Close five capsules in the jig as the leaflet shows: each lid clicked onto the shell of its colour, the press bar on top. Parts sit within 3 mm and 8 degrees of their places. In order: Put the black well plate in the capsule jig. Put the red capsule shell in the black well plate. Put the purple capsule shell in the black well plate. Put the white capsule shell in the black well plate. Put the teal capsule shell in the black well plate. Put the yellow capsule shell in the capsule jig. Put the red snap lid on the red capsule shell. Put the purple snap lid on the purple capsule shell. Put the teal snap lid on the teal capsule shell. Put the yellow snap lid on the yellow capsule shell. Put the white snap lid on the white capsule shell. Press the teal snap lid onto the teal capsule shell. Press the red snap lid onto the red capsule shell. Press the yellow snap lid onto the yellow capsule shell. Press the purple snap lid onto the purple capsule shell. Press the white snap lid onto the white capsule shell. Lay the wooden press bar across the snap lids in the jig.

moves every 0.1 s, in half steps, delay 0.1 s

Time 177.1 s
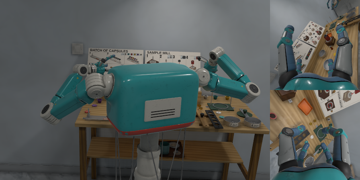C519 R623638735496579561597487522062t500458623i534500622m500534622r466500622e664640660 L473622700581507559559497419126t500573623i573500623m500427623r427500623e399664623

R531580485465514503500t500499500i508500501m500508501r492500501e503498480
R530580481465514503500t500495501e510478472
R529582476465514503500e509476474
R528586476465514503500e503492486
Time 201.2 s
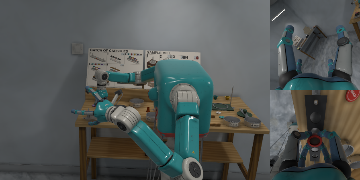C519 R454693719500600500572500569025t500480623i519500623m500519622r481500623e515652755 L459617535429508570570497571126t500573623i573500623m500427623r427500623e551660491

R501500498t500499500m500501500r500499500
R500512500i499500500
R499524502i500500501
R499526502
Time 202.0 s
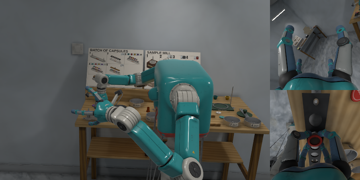C519 R454698719500600500572500570029t500479623i520500623m500521623r479500623e516654754 L459617535429508570570497571126t500573623i573500623m500427623r427500623e551660491

Rt500493500i509500500m500508500
hold
hold
hold
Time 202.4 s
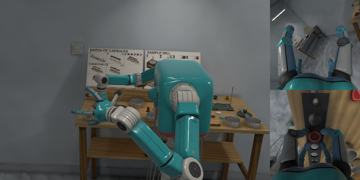C519 R454699719500600500572500569047t500470624i530500623m500530623r470500623e516654754 L459617535429508570570497571126t500573623i573500623m500427623r427500623e551660491

R500494500
R500480500
R499468508
R497474533503498499500
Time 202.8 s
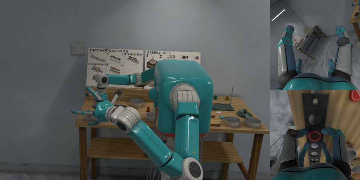C519 R454697719500600500572500569048t500469623i531500623m500531623r469500623e516654754 L459617535429508570570497571126t500573623i573500623m500427623r427500623e551660491

R491484561506498500500
R487494585508496501500
R486500601510494501500
R486504607513494500500
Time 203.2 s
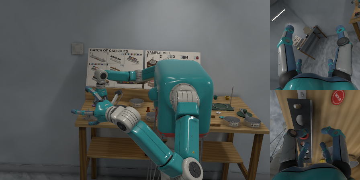C519 R452693732500600504571497571048t500469623i531500623m500531623r469500623e518649758 L459617535429508570570497571126t500573623i573500623m500427623r427500623e550660491

R484506607515494501500
R484506607515494501500
R484506607514494503500
R484506607514492503500
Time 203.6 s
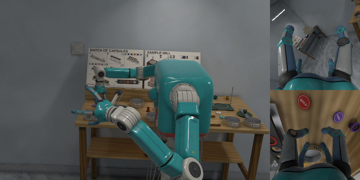C519 R448695756500599514567490573048t500469623i531500623m500531623r469500623e520644761 L459617535429508570570497571126t500573623i573500623m500427623r427500623e550660491

R484506607515492501500e492480504
R483508602515494501500
R485506592512496502500
R491504569508496501500
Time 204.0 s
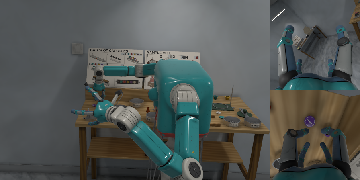C519 R445696780498597524564483575048t500469623i531500623m500531623r469500623e518641762 L459617535429508570570497571126t500573623i573500623m500427623r427500623e550661491

R495500545506498502500
R497498520
hold
hold
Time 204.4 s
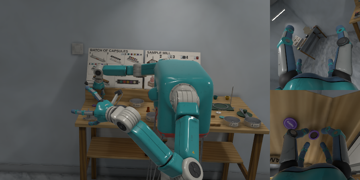C519 R443697791497596528563480576048t500469623i531500623m500531623r469500623e515640761 L459617535429508570570497571126t500573623i573500623m500427623r427500623e550661491

hold
R502500501
R507508505
R513518507
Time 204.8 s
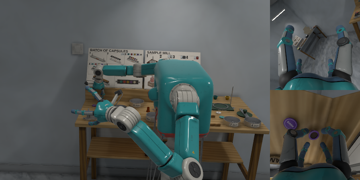C519 R443697791497596528563480576048t500469623i531500623m500531623r469500623e515640761 L459617535429508570570497571126t500573623i573500623m500427623r427500623e550661491

R513528507
R509534505t500505500i495500500m500496500r505500500
R506528502t500506500m500495500r506500500
R502518501t500506500i494500500m500495500
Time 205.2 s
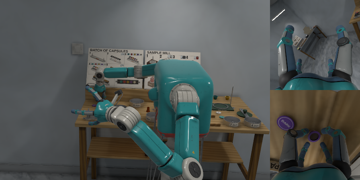C519 R445703792497596528562480576047t500470623i530500623m500530623r470500623e517643760 L459617535429508570570497571126t500573623i573500623m500427623r427500623e550661491

R500510500t500506500i494500500m500495500r506500500
Ri495500500m500495500r505500500
R502500501t500502499i497500499m500498499r503500499
Rt500506498i492500497m500492498r508500497
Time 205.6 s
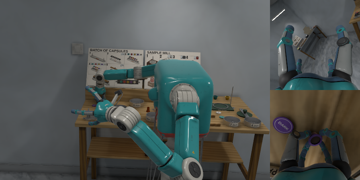C519 R445707792497596528562480576033t500478623i524500623m500524623r477500624e516644760 L459617535429508570570497571126t500573623i573500623m500427623r427500623e550661491

Rt500501500i499500500m500498500r501500500
R501494498m500500501
R501480498t500502499i496500499m500497499r504500499
R505464493t500505498i491500497m500492497r509500497
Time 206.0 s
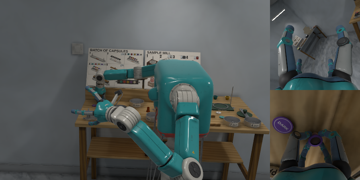C519 R446707792497596528562480576028t500480623i521500623m500521623r479500623e516644760 L459617535429508570570497571126t500573623i573500623m500427623r427500623e550661491

R515460469496500499500t500503499i494500498m500494498r506500498
R528462444494502498500i497500499m500497499r504500499e536484525
R537470424492504499500t500501500i498500500m500499500r502500500
R541478413490506499500i499500500m500499500
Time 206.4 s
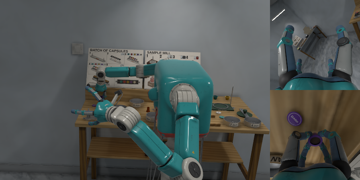C519 R448699786497597526563482576025t500481623i519500622m500520622r481500623e521641764 L459617535429508570570497571126t500573623i573500623m500427623r427500623e550661491

R543484407488506498500t500501500i499500500m500501500r501500499
R543486407487506500500r501500499
R543488407487506500500i500500499
R543490407488506498500t500500499r501500500
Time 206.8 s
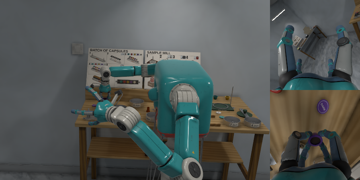C519 R457696765498598518566487574027t500481623i520500623m500521623r480500623e529641767 L459617535429508570570497571126t500573623i573500623m500427623r427500623e550661491

R541490406488506498500e514506503
R541490406487504500500
R543490407487504500500
R543492407488506498500t500501500i499500500
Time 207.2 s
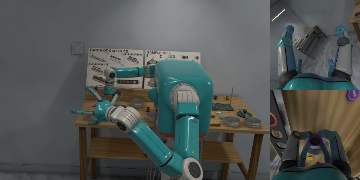C519 R466694744499600510569494573028t500481622i520500622m500521623r480500623e533643768 L459617535429508570570497571126t500573623i573500623m500427623r427500623e550661491

R538492411490504499500i498500500m500498499r502500499e503580463
R536492422492504499500t500502500i497500500r503500499e506628430
R529494442494504500500t500501500i498500500r502500499e506610430
R518496466496502499500m500499500e501562454
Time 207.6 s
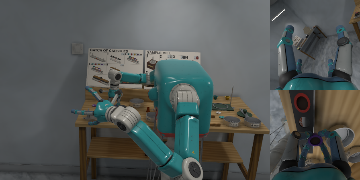C519 R475693724499600502571499571027t500481623i520500623m500521622r480500623e534659760 L459617535429508570570497571126t500573623i573500623m500427623r427500623e550661491

R508498484i499500500r501500500e499526478
Rm500500501
hold
Ri499500500r501500500
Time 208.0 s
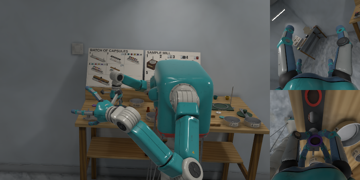C519 R477693719500600500571500570027t500481623i520500623m500521623r480500623e534668753 L459617535429508570570497571126t500573623i573500623m500427623r427500623e550661491

Rt500499500
Ri500500499r500500499
R501498496500494500500m500500499e498492506
R500498494504482501500e492478516
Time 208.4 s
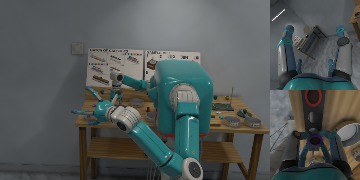C519 R477693719500600500571500570028t500480623i520500623m500521623r480500623e534668753 L459617535429508570570497571126t500573623i573500623m500427623r427500623e550661491

R500500494506472500500e488466523
R500502494506468500500e488462523
R499502496504468499500t500501500i498500500m500498500r502500500e490468518
R499502496504468499500t500499501i501500501m500500501r499500501e489474513
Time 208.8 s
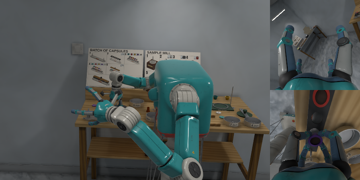C519 R477694718500600504557497582028t500480623i520500622m500521623r480500623e532661758 L459617535429508570570497571126t500573623i573500623m500427623r427500623e550661491

R499504496504472499500e489472513
R499508496504476501500t500499500e490474511
R501512496504484501500
R501512498
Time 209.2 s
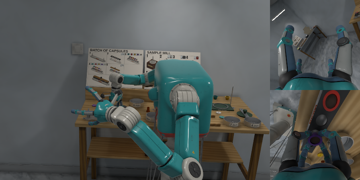C519 R477696717499600508538493592029t500479624i521500623m500522623r479500623e530655761 L459617535429508570570497571126t500573623i573500623m500427623r427500623e550661491

R500510500500498500500t500492500i508500500m500507500r492500500
Rt500490500i510500500m500509500r490500500
hold
hold
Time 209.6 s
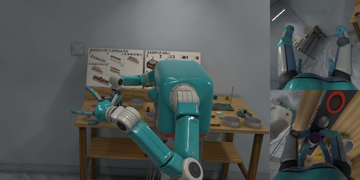C519 R477698717499600508535493593039t500473623i526500623m500526623r474500623e530656761 L459617535429508570570497571126t500573623i573500623m500427623r427500623e550661491

hold
hold
R502488501
R502468501
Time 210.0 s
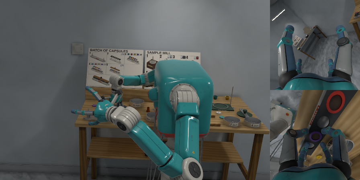C519 R477697717499600508535493593048t500469623i531500623m500531624r469500623e530655761 L459617535429508570570497571126t500573623i573500623m500427623r427500623e550661491

R502450507500492500500e490466516
R506438519501478498500e496430535
R510436531499468497500e510408544
R515446541498464499500e528416540
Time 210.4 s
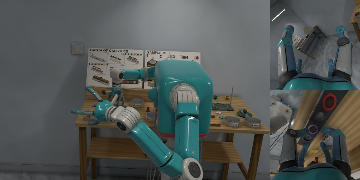C519 R477686720498600508525492597048t500469623i531500623m500531624r469500623e529647764 L459617535429508570570497571126t500573623i573500623m500427623r427500623e550661491

R516458550498464499500e543432534
R517466555499462497500
R517472555499462497500
R517476555498462499500
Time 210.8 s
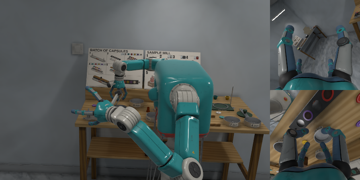C519 R481678731498600506496494600048t500469623i531500623m500531624r469500623e537631772 L459617535429508570570497571126t500573623i573500623m500427623r427500623e550661491

R516480557498462499500
R516484557499462497500
R517486555499462497500
R519486555500462500500
